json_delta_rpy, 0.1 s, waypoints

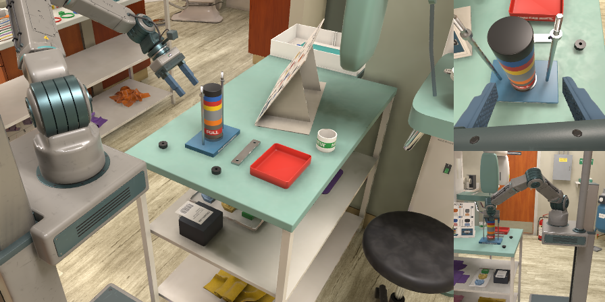R 540 29 191, 9 -69 -72, -99 -13 1, 76. Base. Camera -455 -750 820, 69 44 -57, 54 -84 0

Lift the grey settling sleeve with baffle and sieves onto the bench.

{"arm": {"position": {"x": 14.4, "y": -0.8, "z": -29.6}, "rotation": {"roll": -4.3, "pitch": -0.9, "yaw": -2.7}}}
